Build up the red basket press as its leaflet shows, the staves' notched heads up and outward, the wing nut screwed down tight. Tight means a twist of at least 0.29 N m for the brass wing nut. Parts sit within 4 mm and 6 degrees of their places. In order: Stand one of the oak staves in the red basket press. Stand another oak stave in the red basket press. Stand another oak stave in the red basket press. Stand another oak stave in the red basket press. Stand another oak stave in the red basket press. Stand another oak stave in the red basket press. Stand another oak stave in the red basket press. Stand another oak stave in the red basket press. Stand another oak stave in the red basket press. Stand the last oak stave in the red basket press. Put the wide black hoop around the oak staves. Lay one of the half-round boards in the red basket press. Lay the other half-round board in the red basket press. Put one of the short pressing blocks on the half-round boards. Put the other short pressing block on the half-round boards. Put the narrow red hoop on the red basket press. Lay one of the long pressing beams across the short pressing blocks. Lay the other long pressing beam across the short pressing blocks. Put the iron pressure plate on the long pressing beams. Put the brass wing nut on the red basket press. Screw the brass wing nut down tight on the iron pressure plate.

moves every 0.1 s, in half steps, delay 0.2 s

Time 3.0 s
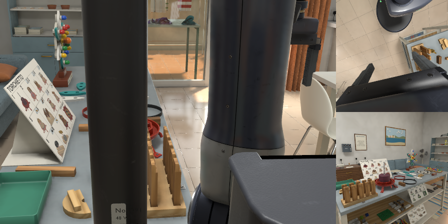C521 R556552428500600500401500487110e525490350

B528430571
B527430570
B528430571
B528431571
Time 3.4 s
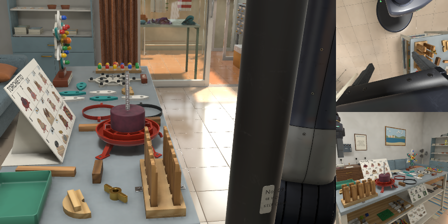C521 R566552449500600500406500466110e552490365

B527432569
B526433568
B526433568
B525436565
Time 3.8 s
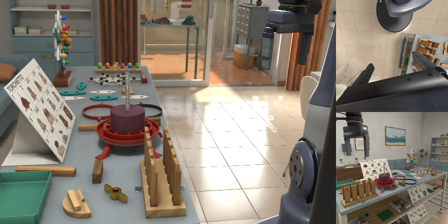C521 R570552471500600500415500447110e575490387

B524438563
B524438563
B523440561
B523440560
